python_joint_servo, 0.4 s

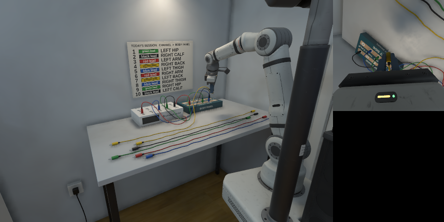R joints -8 13 93 -15 59 -40, 616 23 173, 31 -19 -93, -74 56 -36, 12. Torso joints 271. Base. Camera -399 573 427, 92 -22 -32, -24 -97 -4
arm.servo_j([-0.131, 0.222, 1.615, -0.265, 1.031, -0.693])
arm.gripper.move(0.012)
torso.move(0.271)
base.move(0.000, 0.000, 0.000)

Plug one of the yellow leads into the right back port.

arm.servo_j([-0.140, 0.252, 1.565, -0.133, 0.921, -0.493])
arm.gripper.move(0.000)
base.move(0.000, 0.000, -0.001)
